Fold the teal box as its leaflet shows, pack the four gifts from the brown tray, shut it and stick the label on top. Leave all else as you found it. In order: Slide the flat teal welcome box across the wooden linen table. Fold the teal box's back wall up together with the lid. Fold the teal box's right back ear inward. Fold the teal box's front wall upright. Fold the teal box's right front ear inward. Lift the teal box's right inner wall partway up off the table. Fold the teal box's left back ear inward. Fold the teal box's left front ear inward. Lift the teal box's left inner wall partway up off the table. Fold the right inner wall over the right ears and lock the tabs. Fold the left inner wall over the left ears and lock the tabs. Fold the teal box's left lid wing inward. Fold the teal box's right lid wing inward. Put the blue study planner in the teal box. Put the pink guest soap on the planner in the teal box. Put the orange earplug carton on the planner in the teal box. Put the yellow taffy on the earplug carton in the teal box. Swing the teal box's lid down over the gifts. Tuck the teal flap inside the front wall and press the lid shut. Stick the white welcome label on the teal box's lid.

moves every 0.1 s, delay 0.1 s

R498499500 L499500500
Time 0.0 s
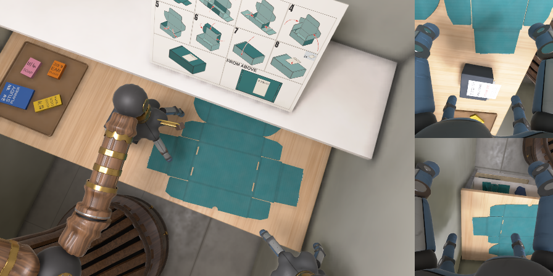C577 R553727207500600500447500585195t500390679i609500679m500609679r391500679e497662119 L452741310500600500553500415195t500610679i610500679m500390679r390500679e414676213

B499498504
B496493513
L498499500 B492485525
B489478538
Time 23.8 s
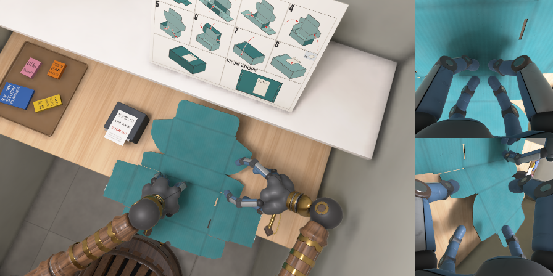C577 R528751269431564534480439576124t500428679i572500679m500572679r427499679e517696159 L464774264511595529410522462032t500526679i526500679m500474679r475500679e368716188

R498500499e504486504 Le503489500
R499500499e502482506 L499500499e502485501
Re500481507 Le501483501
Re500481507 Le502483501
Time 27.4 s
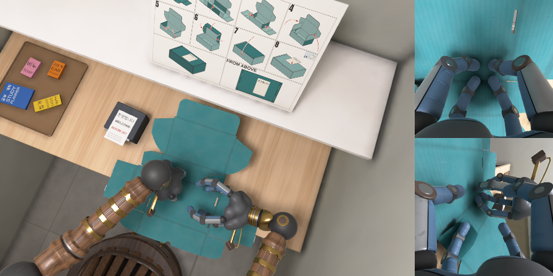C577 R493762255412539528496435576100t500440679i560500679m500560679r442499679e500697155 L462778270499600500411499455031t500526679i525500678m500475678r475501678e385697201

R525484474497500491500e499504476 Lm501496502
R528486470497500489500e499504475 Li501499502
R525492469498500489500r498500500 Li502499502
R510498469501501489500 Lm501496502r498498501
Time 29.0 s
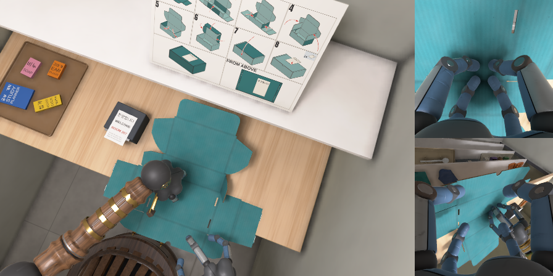C577 R488764212452570553464429561100t500440679i560500679m500560679r440500679e426706144 L462778270499600500411500455031t500526679i525500678m500475679r475500679e385696201

R486529500e486496499 Lt500501501
R490525509e496499500 Lm501493503
R494514518 Lr496498502
R497500523
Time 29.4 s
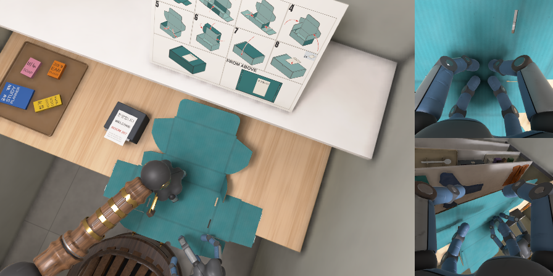C577 R483776213454570555462429560100t500440679i560500679m500560679r440500679e418704143 L462778270499600500411500455031t500526679i526500678m500475679r475500679e385696201

R498483517500500499500
R498471508501499498500 Lm501492503
R497467506504495495500e495498500 Lr496497502
R497469508507491493500t500504500e496499500 Lm502492503
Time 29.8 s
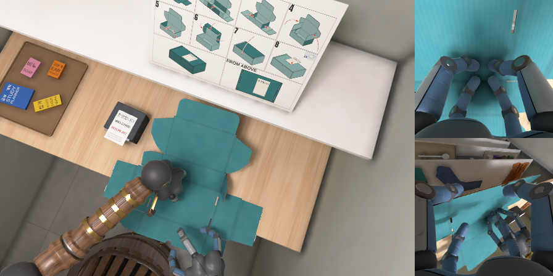C577 R483768219456571554460430559104t500436679i560500679m500560679r440500679e418705142 L462778270499600500411500455031t500525679i525499678m499475679r474500679e385696201

R497477507506492494500t500506500 Li505502503
R498485507505494495500
R500488508505494495500t500507499 Lr496498502
R500488510505494495500t500507499 Lt500502501
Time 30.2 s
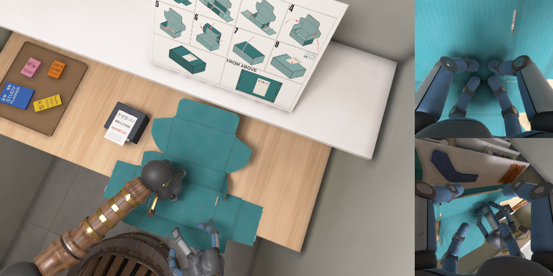C577 R482759222456571555448430548103t500437680i560500679m500560679r440500679e418704142 L462778270499600500411500455031t500525679i525499678m499474679r474500679e385696201

R500489513505493494500t500508499 Li505503503m503493503
R501491515506493493500 Lt500503502
R501494515506493494500t500509498
R501497515506493494500t500509498 Li506503503
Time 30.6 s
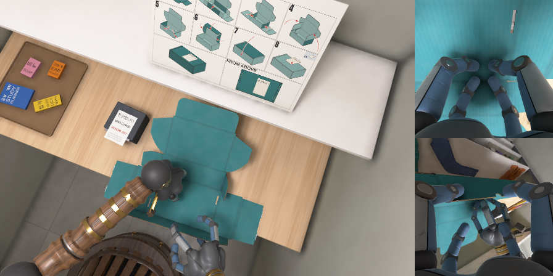C577 R483756228457571556438432538102t500438679i560500679m500560679r440500679e420705141 L463778270500600500411500455031t500525679i525499679m500474679r474500679e385696201

R502500516506493494500 Li506504503
R502503515506493494500
R501502509504496496500 Lt500504502
R499500504t500502500
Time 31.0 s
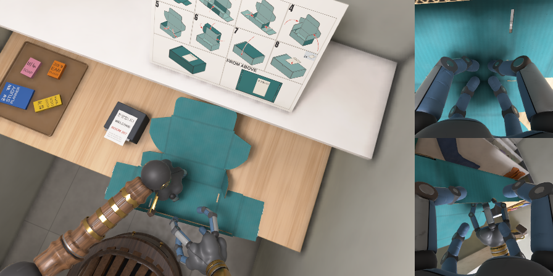C577 R484756234457570557429435527096t500444678i560500679m500560679r440500679e425707140 L463778270500600501411500455032t500525679i525499679m499473679r474500679e385696201

Rt500501500 Li507505503m504495503
Rt500499501 Lt500505502
R500500502501499500500
R502502506501498500500t500498501
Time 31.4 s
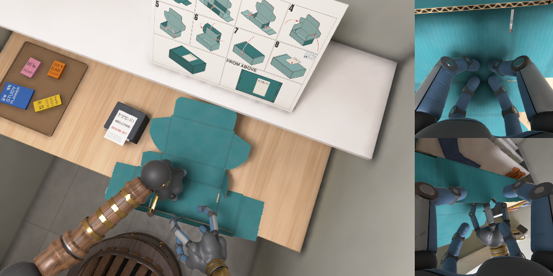C577 R484756234457570557429435527096t500444678i560500679m500560679r440500679e425707140 L463778270500600501411500455032t500525679i525500679m499473679r474500679e385697201

R505505511501496500500 Lt500505502i507504503m504495503r497497502
R508508515501495500500t500496500
R510511516501496499500 Lm505496503
R507513513501498499500t500494501 Lt500505502r497497501
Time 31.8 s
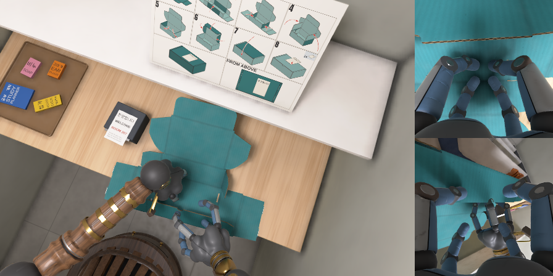C577 R486759239454570555428435523095t500445678i560500679m500560679r440500679e433708140 L463778270500600501411501455032t500525679i526501679m499474679r474500679e385697201

R503514508t500494501e509501503 Lt500505502
R500514505t500490502e504500503 Lt500505502m504495502r498497501
R498514503t500487503e503500502 Li506502503m503495502
R497513502t500484504
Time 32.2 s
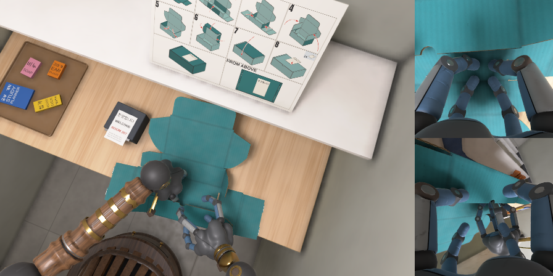C577 R489763242455570555426436522089t500451675i560500679m500560679r440500679e438709141 L463778270501600501411501455032t500526679i526501679m502474679r473499679e385696201

R496512502t500479505 Li506501503m501496502
R496511502t500475506
R495509502500499503500t500471507
R495509502t500468507 Lm500496502r499499501
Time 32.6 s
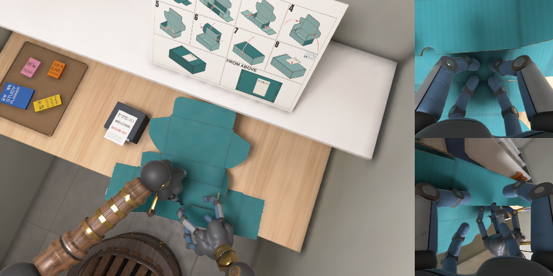C577 R489765242456571555425437522085t500455674i560500679m500560679r440500679e437708141 L463778270500600501411501455032t500526679i526501679m502474679r473499679e385696201

Rt500465507 Li506501503
Rt500462507
R496504502t500460506 Li506500502m499496501
R496497502t500458506 Lr500500501
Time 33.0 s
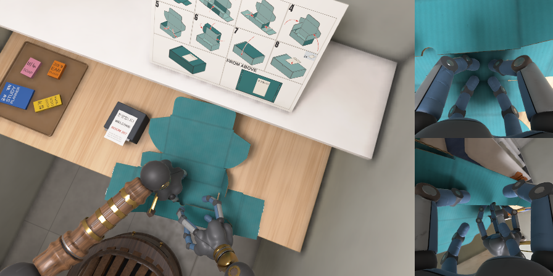C577 R489764242457571555425437522088t500452676i560500679m500560679r440500679e437708141 L463778270501600501411501455032t500526679i526501679m502473679r473499679e385696201

R496490496t500459504 Lt500506502m499497501
R496484487t500463502 Li506501503m498498502
R496485474501498503500 Li506501503r500501500
R496490463501496503500t500491499
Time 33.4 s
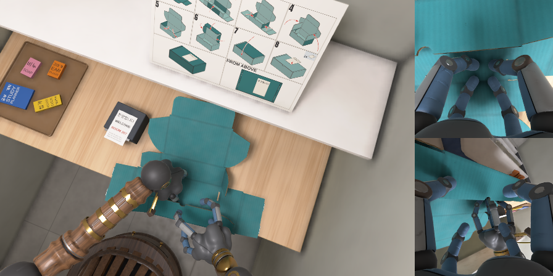C577 R487759239455571555426436522119t500421681i560500679m500560679r440500679e434708140 L463778270500600501411500455033t500526679i526500679m502473679r474499679e385696201

R501498461502495502500t500503500e490498501 Lm497497501r500501500
R507505465502495502500t500518500
R516514471502494503500t500525499 Li505499502m497498501
R525521475502494503500t500521498 Lt500499499i497500499m498505498r505501498
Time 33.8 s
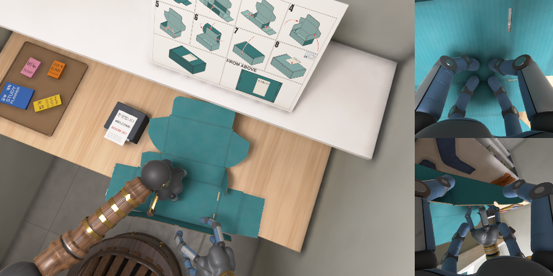C577 R489758223450568554427434515117t500423680i560500679m500560679r440500679e430708140 L463778270500600501411501455033t500526678i526500679m501473679r474499679e385697201

R526520481502495503500t500512499 Lt500495498i492500497m499510496r509501496
R519515486501496502500 Lt500494497i490500495m499511495r510500495
R510508492t500502500 Lt500494497i489500495m500510495r509500495
Lt500497499m500506497r506500497
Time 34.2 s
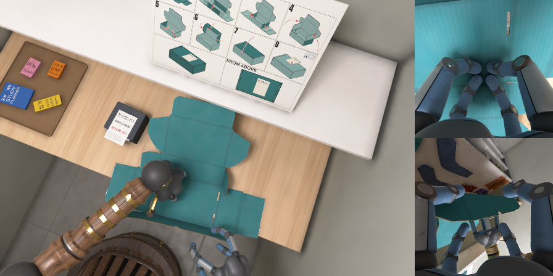C577 R499766215444564552429430508100t500440679i560500679m500560679r440500679e442709139 L462779269499600500411499455018t500520674i518500675m500483674r482500675e385697201

R499500500 Li497500499m500503499r503500499
hold
Lt500503503i501500501m500499501r499500501
R496497502 L499501500t500504504i503500502m500497502r497500502
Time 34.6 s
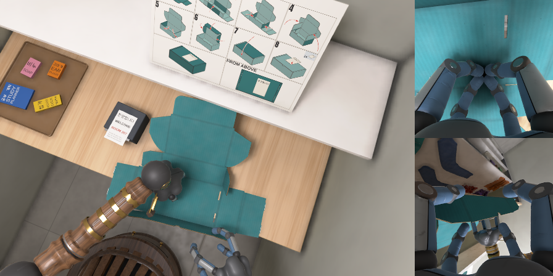C577 R499766215444565552428431509100t500440679i560500679m500560679r440500679e443709139 L462779269499600500411499455010t500516672i514500673m500487673r486500673e385697201

R491493505499501499500 L499495500t500508505i508500504m500491504r492500504
R483486509498502498500 L500492503500496499500t500511505i513500505m500487505r487500505
R477480513498503497500 L501491506500492499500t500509503i512500504m500488504r488500504
R474481518498504497500e473496504 L502496505501493499500t500505502m500492503
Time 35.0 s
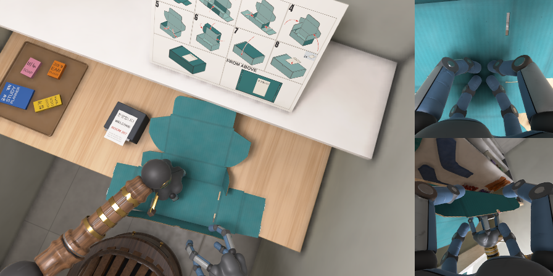C577 R495762218446567551427432512100t500440679i560500679m500560679r440500679e439709139 L462777270499600499413499452029t500525678i523500677m500477677r477500677e385697201

R474486523498506498500 L500506502501496500500
R485491529499505499500 L499512500
R499494536 L500511500
R508502538 L499513500
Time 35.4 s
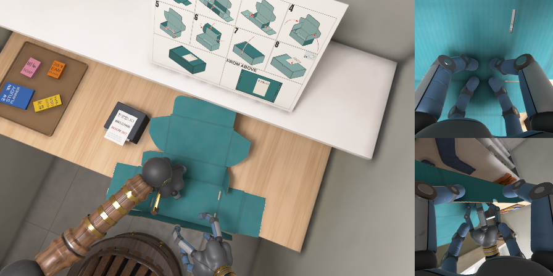C577 R487756229452570553426435519100t500440679i560500679m500560679r440500679e429707140 L463778272499600500415500447036t500528678i528500678m500472678r472500678e387696202

R509511535 Li501501501m500498501
R507515525
R503516515 Li502501501r500499501
R500515508 Li502501502m501497502
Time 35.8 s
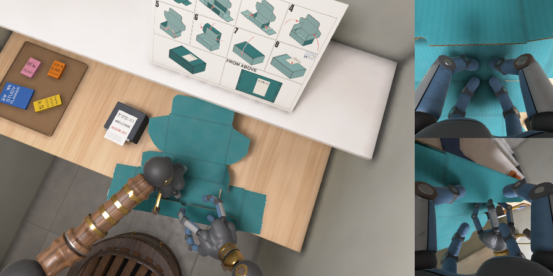C577 R490760242451570553427435519099t500441679i560500679m500560679r440500679e443709140 L463778272499600500415499447036t500529678i527500678m499473678r471501678e387695203

R498513504 Li503501502
R497512503t500494502 Lt500501501
R496513503t500490503 Lm502496502
R495511503t500486504
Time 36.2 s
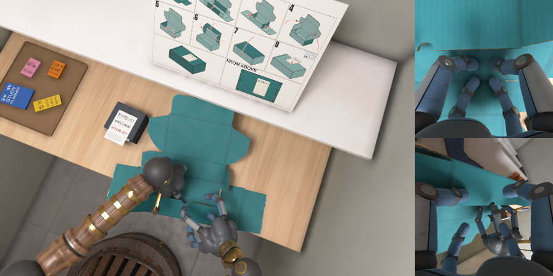C577 R492764243454571553425436519089t500451675i560500679m500560679r440500679e444709140 L463778272499600501415500447036t500528678i527499678m499473678r471501679e388695203

Rt500481505 Li504502502r499498501
Rt500477506 Lm502495502
Rt500475506 Li505502502m503495502
Rt500472506
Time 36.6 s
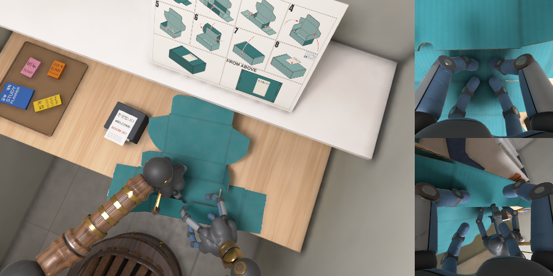C577 R492765243455571554425437519087t500453675i560500679m500560679r440500679e443709140 L463778272499600501416500446036t500528678i527499678m499472678r471501679e388695203

Rt500470506 L498513498t500501502i505502503
R494503502t500468506 Lt500502502m503495503
R494496501t500466506 Li506503503
R496491501t500467504 Lm503495503
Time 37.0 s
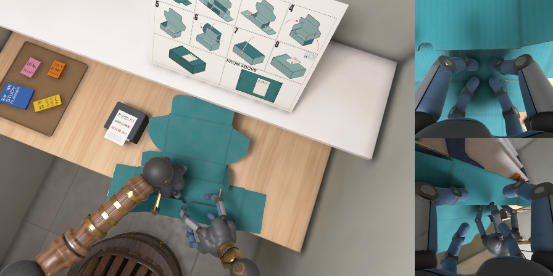C577 R491763243454571554425437519094t500446678i560500679m500560679r440500679e443709140 L463778272499600500416499446036t500528679i527499678m499472678r471500679e388695203

R499488502t500470502
R501491503t500478500 Lm504494503
R501496504t500488500 Lt500503502i506503503
R502504505t500496500 Li507503503
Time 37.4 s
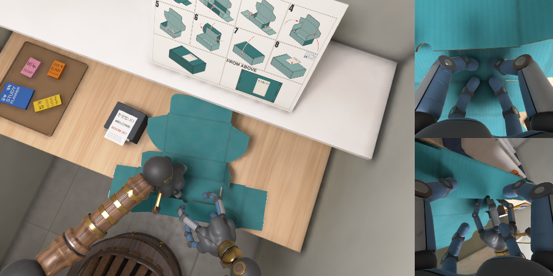C577 R490759244452570553426435519117t500423681i560500679m500560679r440500679e443709140 L464778273500600500416500446036t500527679i528499679m499472679r472500679e388695203

R502510506t500501500 Lt500504502
R501513506t500503500 Li507504503m504494502r499498501
R498515505t500503500 Lt500505502
R496517505501499502500t500502500 Lm504494502
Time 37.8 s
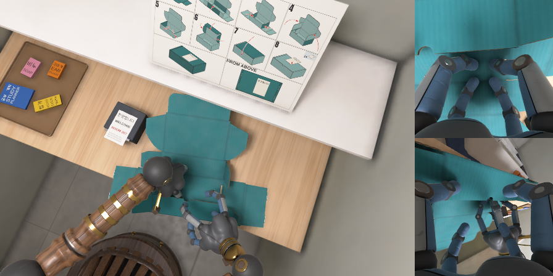C577 R492761246454571553425437520107t500433679i560500679m500560679r440500679e446710140 L464778273500600501416500446036t500527679i528499679m500471679r471500679e387695203

R494518505t500499501 L497513496499501500500i508504503
R492518505t500496502 Lt500506502r499498501
R491516505
R491513505t500488504
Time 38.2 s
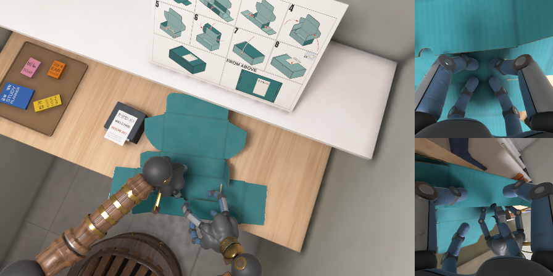C577 R493765246456572553424438521092t500448676i560500679m500560679r440500679e446710140 L464778273500600501416500446037t500528678i528500679m501471679r471500679e387695203

Rt500484505 Lt500506502i508503503m503495502
R491510504t500482505
Rt500480505 Lt500506503r500497501
Rt500478505 Li509502504
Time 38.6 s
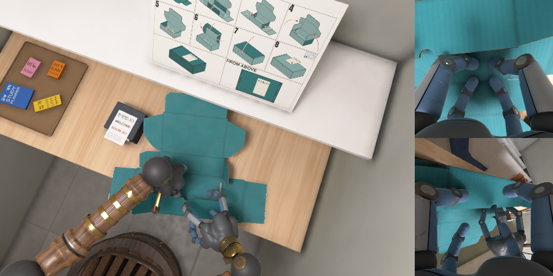C577 R493766246456572554424438521090t500450676i560500679m500560679r440500679e446710140 L463778273500600501416501446039t500529678i528501678m501470679r470501679e387695203

R491505504501497507500t500476506 Lm502496503
R492499504502496509500t500475506 Lm502497502
R494494504502495509500t500476505 Li509501503
R495489503t500478503 Lr500496500
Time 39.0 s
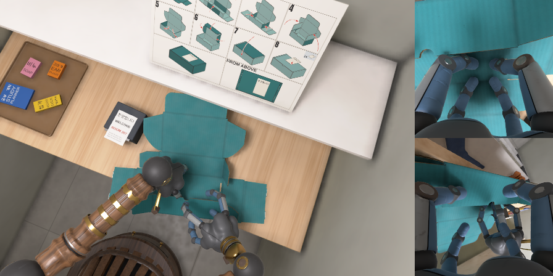C577 R492763246452570553426435519098t500442679i560500679m500560679r440500679e448710140 L463778273500600501416501446038t500528679i529501679m501470679r471500679e387695203

R498486496501493505500
R504484487502488503500t500489501 Lr500497500
R506486483502489502500t500496500 Li507500503
R502492485t500502500 Lm502497501
